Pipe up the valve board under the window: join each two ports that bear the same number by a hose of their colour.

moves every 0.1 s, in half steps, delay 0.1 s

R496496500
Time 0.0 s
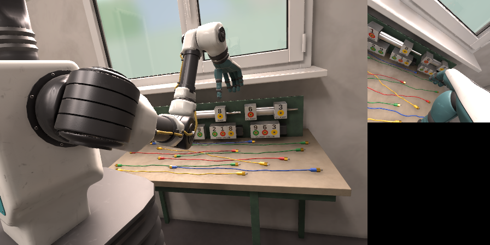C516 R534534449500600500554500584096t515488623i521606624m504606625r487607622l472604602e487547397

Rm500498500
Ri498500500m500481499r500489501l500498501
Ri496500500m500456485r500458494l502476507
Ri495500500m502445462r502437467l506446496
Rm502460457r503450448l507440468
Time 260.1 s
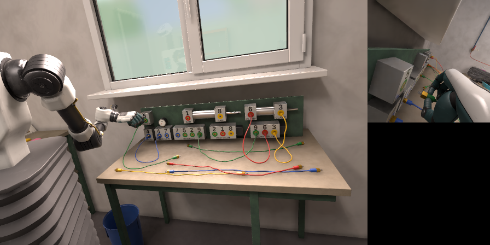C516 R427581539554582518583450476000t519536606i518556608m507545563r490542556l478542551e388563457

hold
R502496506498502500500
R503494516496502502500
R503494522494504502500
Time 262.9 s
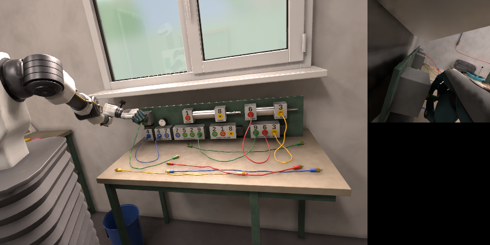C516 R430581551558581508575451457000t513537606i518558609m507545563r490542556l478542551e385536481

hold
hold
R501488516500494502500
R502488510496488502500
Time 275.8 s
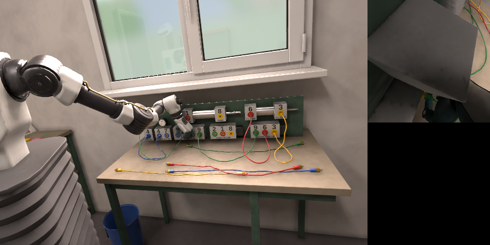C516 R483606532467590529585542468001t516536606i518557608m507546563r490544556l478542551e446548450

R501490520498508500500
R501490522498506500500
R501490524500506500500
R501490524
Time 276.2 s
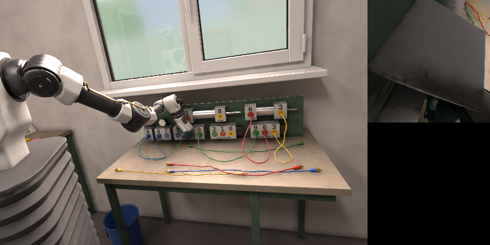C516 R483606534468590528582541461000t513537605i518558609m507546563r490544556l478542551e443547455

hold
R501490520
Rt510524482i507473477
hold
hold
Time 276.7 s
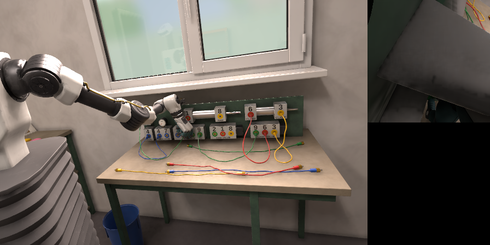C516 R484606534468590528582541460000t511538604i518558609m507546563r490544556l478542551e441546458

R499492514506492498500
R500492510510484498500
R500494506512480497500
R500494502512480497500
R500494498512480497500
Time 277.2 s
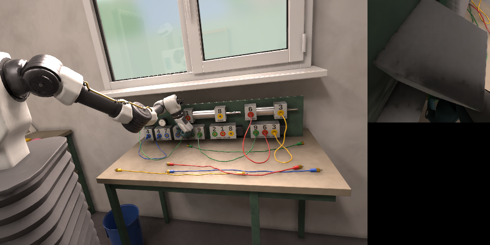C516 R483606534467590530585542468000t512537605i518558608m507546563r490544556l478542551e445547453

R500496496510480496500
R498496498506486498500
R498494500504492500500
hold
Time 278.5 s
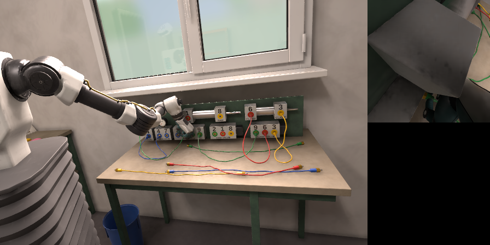C516 R484606533465588531589542481000t515536605i518557608m507546563r490544556l478542551e450548445

Rt500495500i500505500
Rt501489500i499510499m500499505r500498503l500498504
R498496498i499508499m500498507r500496505l500499503
Rt502496501i499504500m500498507r500499504l501498506
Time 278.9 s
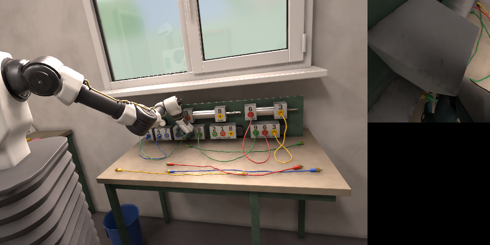C516 R484606533464588530589542481013t515527606i518566608m507545566r490542558l478541553e450548445

R498494498m499500506r500499502l501499503
R500488494502502502500i500499500m499500504r500500502l500500503
R502478490t500501500m500500503r500500502l500500502
R507468482502502502500t500501500r500500502
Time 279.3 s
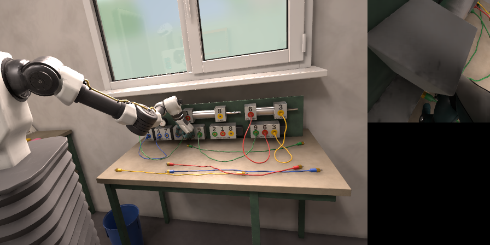C516 R484605533464588531588543480015t517526607i517568608m506544573r490541561l478540557e451548445

R509462474500498498500m500500501r500500502l500500502
R516466461499492486500r500500502l501500501
R520474451499486472500r500500502l501500501
R518490451504478460500r500500502
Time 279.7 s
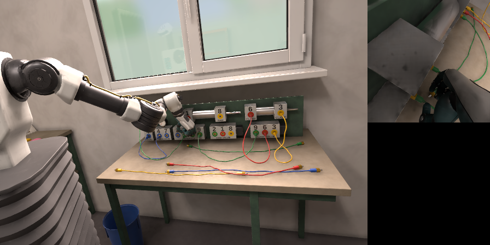C516 R486600527468590530591538483014t517526607i517568608m506543574r490541564l479540559e458543438

R512504458510470454500
R500518464518462457500r500499501
R489526468522460465500
R485528467517462475500
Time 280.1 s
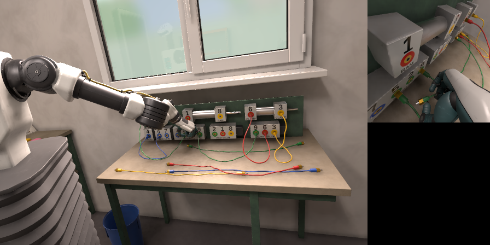C516 R489601520487594532599514501014t517527607i517568608m506543574r490541566l479539559e466538424

R487524471511470482500
R491512482506482492500
R494504492
hold
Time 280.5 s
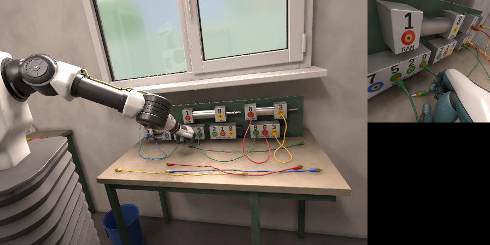C516 R487606515491592538597500522014t517527607i517568608m506543574r490540566l479539559e469535415

hold
hold
R503500512500498498500t500498500i500501500
R509506522500496498500
R511518527i500501500
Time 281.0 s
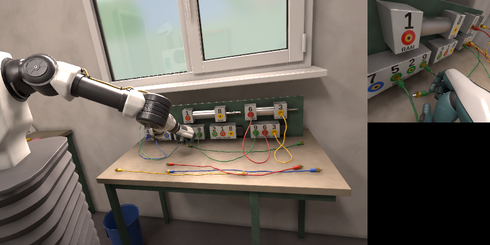C516 R488606516491592538597500523014t517526607i517568608m506543574r490540566l479539559e469535415

R509526522500496500500
R509530516
R512526509
R510524502
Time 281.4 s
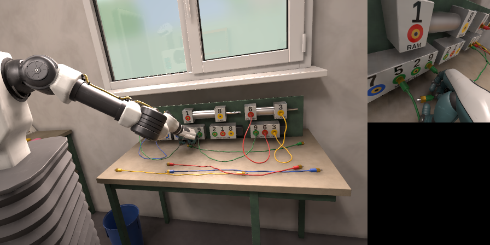C516 R490610520490592538597500525016t517525607i517569608m506543574r490540566l479539559e462545417

R506524500
R502526500
R502524498
R502520498
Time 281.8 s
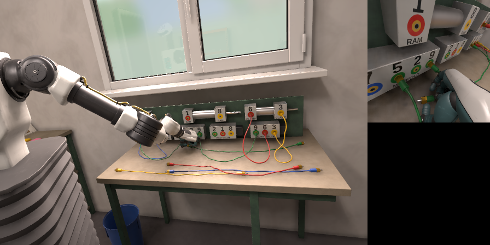C516 R491614521492592539597497526017t517525607i517570608m506543574r490540566l479539559e459549419

R500518498
hold
Ri499497499
hold
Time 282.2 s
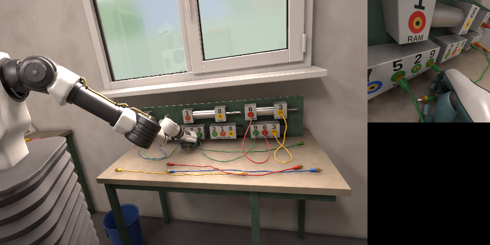C516 R491615521494592539597496526018t517525607i517571608m506543574r490540566l479539559e457551419

Rt500505500i500494500
hold
hold
Ri501494499
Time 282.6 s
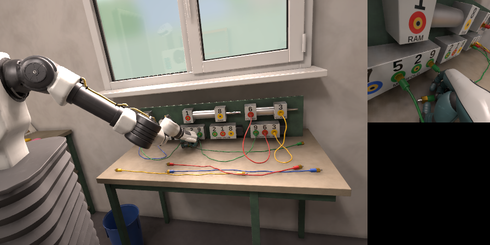C516 R491615521494592539597495526013t517529607i517570609m506543574r490540566l479539559e457551419

Ri501494499
Rt500496500i501494499
hold
Ri500494499
hold
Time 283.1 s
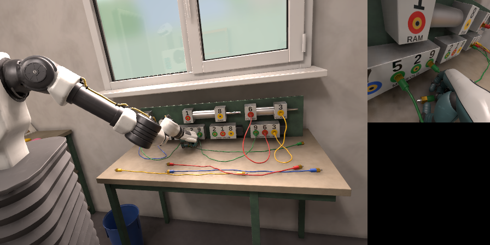C516 R491615521494592539597495525014t517527607i517568609m506543574r490540566l479539559e458551419

hold
Ri501494499
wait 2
Ri500494499
R498516498
Rt500502499i500497498
Rt501510497i502490495m500500498r500501498l500500499
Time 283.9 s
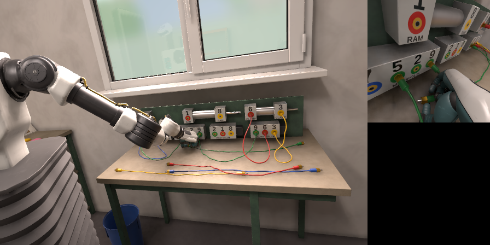C516 R492615521494592539597496526014t517526607i517566609m506543574r490540566l479539559e458551419

Rt501505500i501494500m500501500r500501500l500499500
Rt500503501i500496501m500500501r500500501l500500501
Rt500499501m500500501l500500501
Rt500502499i500496498m500500499r500500499l500500499
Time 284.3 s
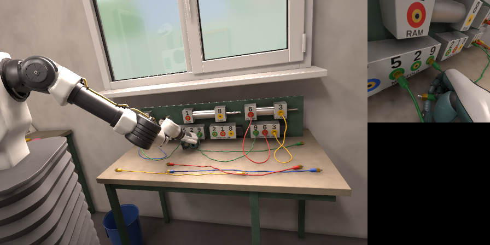C516 R491617521492592538597498525006t518531606i518560608m506544574r490541566l479539559e457551419

R498498498498500502500t501503499i501495498m500500498r500500498l500500498
Rt500504499i501494498m500500497r500500497l500500498
Rt500505499i501494498l500501498
Rt500506498i501494498m500500498r500501498
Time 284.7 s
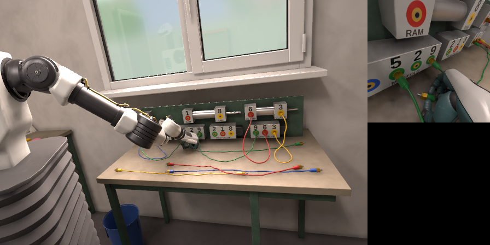C516 R491617521491592538597499525003t518533605i519558607m506543572r490540564l478539558e457551419

Rt500507497i501493497m500500497r500501497l501501498
Rt501508497m500500497l501501498
R498496500i502492496m500500497r500500497l500501498
R498488500500500494500t501509496i502491496m500501498r499501498l500500498
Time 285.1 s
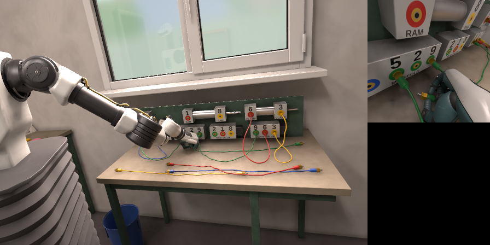C516 R491617521491592537597500525001t518534606i518557607m506544568r490541561l479541555e457551419

R498478500499500488500i502490495m500501498r499501498l500500498
R494464500495500480500t501511495i501490495
R492450498493500474500i501489494m500500499
R485438487494502464500t501512494m500500499r500501499
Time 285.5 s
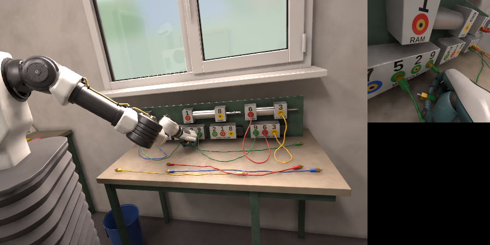C516 R491613521499593536596491525002t518534606i519556608m506544566r490542559l478541553e458550419

R479426475494504456500
R466418462496508454500t502513493i503488493m500500499l500500499
R454412456500510454500t502514493i503487493
R444412456508510458500t502514492i503487492
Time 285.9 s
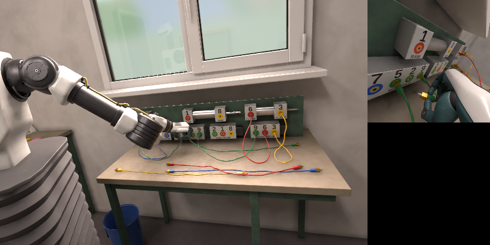C516 R489601517523592532592469524001t518534606i519556608m506544565r490543558l478541553e459550415

R440412459514508463500t501515492i503486492m500500501r500499500l501500501
R433414465521504471500t501516491i503486491r500499501
R429416469525500477500i503485491m500500502
R425420477529496485500t502517491
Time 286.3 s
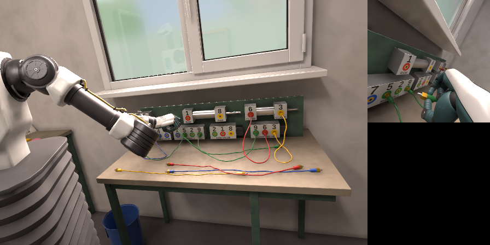C516 R477582508548578539581443514001t517534606i519556608m506544565r490542558l479541553e456553409

R423424481528492489500t502517490i503484490
R419424484530488495500
R419426486532484497500t502518489i503483489
R418428488532482501500
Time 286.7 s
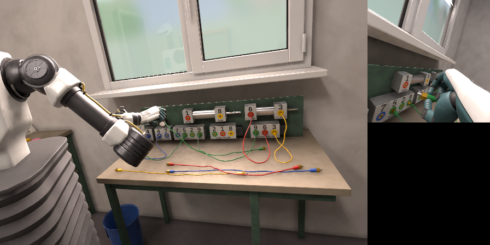C516 R462566505550566556577436507001t517534606i519556608m506544567r490542559l479541553e451558404

R418428488532480503500t503519488i504482488
R418428488530476505500
R422430489530476505500t503520488i504482487m500500499
R434440489524478505500
